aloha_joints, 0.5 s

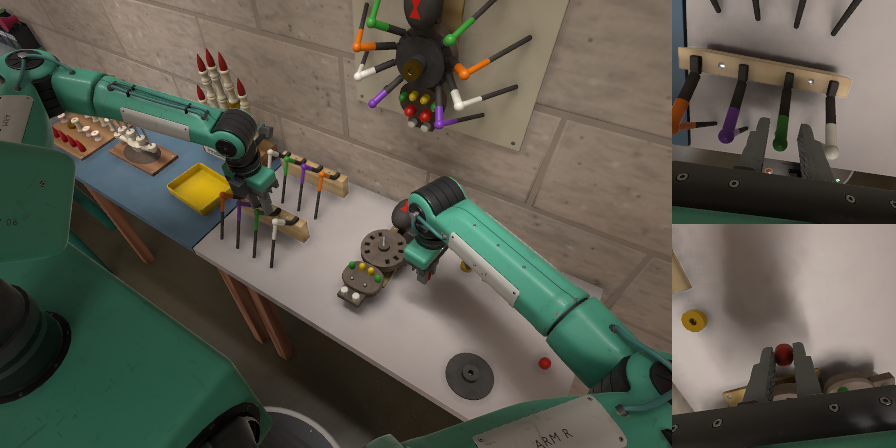R joints 76 41 -86 106 -102 88 -16, 554 -167 86, 1 0 -100, -99 14 -1, 19. L joints 102 50 -112 120 88 -74 -112, 501 220 125, 4 0 -100, -1 -100 0, 30. Torso joints 583. Base. Camera 103 -323 801, 50 41 -76, 56 -82 -8
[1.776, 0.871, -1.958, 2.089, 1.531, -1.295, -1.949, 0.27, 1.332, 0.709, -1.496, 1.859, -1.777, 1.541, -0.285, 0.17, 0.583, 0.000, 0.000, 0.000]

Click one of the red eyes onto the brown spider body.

[1.778, 0.871, -1.956, 2.089, 1.534, -1.297, -1.949, 0.27, 1.360, 0.481, -1.512, 1.954, -1.766, 1.605, 0.066, 0.00, 0.582, 0.000, 0.000, 0.000]
